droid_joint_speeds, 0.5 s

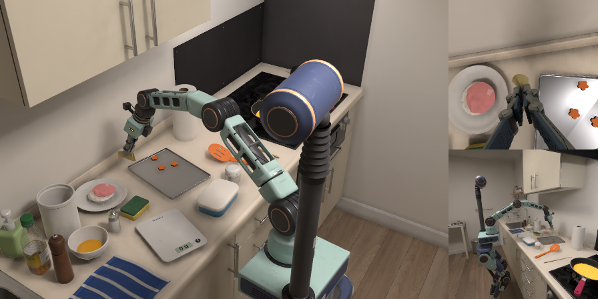R joints 12 54 8 53 3 48 158, 799 -73 137, 43 9 -90, 20 -98 0, 3. Torso joints 349. Base. Camera -474 977 1194, 51 -66 -55, -79 -61 0

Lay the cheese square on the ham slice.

[-0.16, 0.18, 0.14, -0.14, -0.10, -0.02, -0.08, 1.00, 0.001, 0.000, 0.000, 0.000]
